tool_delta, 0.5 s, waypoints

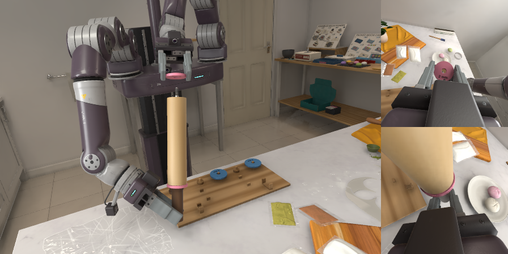R -70 407 475, 76 60 -24, 1 -38 -92, 26. L -43 102 598, 5 44 -90, -98 -13 -12, 48. Base. Camera 1387, -3 37 93, 100 9 0

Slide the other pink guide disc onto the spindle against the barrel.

R501500499500500500474 L481499518500500499490 B500500500
